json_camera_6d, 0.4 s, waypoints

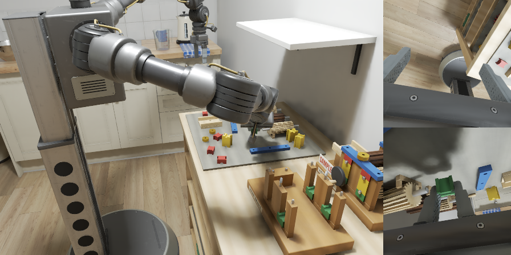R 241 2 1102, 12 31 94, -99 -1 13, 23. L 44 -348 1437, 5 89 46, 31 43 -85, 110. Base. Camera 575, -5 -89 -46
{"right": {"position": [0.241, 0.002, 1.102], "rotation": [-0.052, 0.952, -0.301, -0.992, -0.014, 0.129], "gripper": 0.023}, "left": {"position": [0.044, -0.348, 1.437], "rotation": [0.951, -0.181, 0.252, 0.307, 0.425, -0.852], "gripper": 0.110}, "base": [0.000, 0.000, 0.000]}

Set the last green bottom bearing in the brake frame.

{"right": {"position": [0.195, -0.016, 1.039], "rotation": [-0.051, 0.952, -0.300, -0.992, -0.013, 0.128], "gripper": 0.000}, "left": {"position": [0.044, -0.348, 1.437], "rotation": [0.951, -0.182, 0.252, 0.307, 0.425, -0.852], "gripper": 0.110}, "base": [0.000, 0.000, -0.001]}
